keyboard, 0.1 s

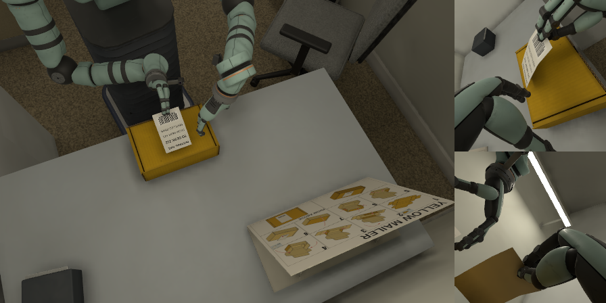R -121 800 439, 19 20 -96, 9 -98 -18, 0, tips 14 35 103, 18 42 105, 7 42 105. L 11 808 426, 17 97 17, 71 -24 66, 81, tips 12 10 103, 18 -88 105, 3 -90 105. Base. Camera 1760, 6 93 38, 100 -6 0

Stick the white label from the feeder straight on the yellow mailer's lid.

R> a1 s1
